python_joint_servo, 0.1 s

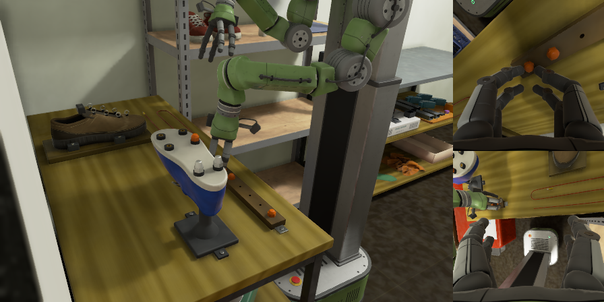R joints 15 -31 27 140 140 155 -152, 344 -164 268, 37 32 -87, 0 -94 -34, 126, tips 18 -74 147, 18 74 147, -18 74 147, -18 -74 147. L joints -11 -4 14 88 149 107 35, 472 102 41, 15 -9 -98, 53 85 0, 15, tips 19 16 146, 18 -15 146, -18 -15 145, -18 15 145. Torso joints 822. Base. Camera 872 878 538, -43 -77 -47, -88 47 2
right.servo_j([0.261, -0.544, 0.472, 2.439, 2.445, 2.710, -2.645])
right.gripper.move(0.126)
right.move_thumb(0.018, -0.074, 0.147)
right.move_index(0.018, 0.074, 0.147)
right.move_middle(-0.018, 0.074, 0.147)
right.move_ring(-0.018, -0.074, 0.147)
left.servo_j([-0.199, -0.067, 0.237, 1.543, 2.608, 1.871, 0.616])
left.gripper.move(0.015)
left.move_thumb(0.019, 0.016, 0.146)
left.move_index(0.018, -0.015, 0.146)
left.move_middle(-0.018, -0.015, 0.145)
left.move_ring(-0.018, 0.015, 0.145)
torso.move(0.822)
base.move(0.000, 0.000, 0.000)

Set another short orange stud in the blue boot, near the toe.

left.servo_j([-0.201, -0.066, 0.229, 1.537, 2.618, 1.851, 0.625])
left.gripper.move(0.020)
left.move_thumb(0.019, 0.018, 0.147)
left.move_index(0.018, -0.018, 0.147)
left.move_middle(-0.018, -0.018, 0.147)
left.move_ring(-0.018, 0.018, 0.147)
